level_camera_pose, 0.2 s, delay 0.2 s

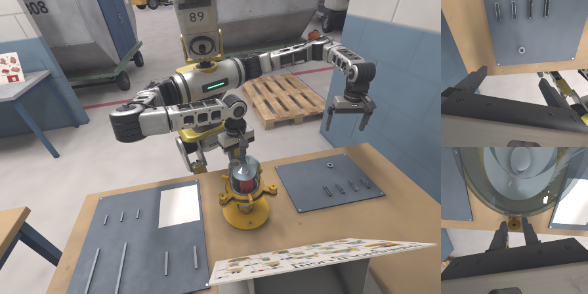R 10 516 563, 0 100 0, -90 0 -45, 31. L 423 498 682, 0 100 0, -99 0 15, 110. Base. Camera 676, -6 63 78, 100 10 0
R503629391500600500410500455031 L606625420500600500401500515110 B500500500

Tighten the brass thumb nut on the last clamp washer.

R503629391500600500427500432002
